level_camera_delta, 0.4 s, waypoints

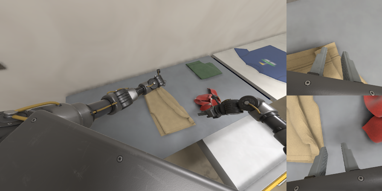R 425 681 329, -32 91 26, 87 17 46, 29. L 142 680 633, 17 74 65, 96 0 -26, 30. Base. Head 20 54. Camera 1552, 0 81 58, 100 0 0

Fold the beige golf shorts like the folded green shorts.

R500497500 L500498499 B500500500 E499500
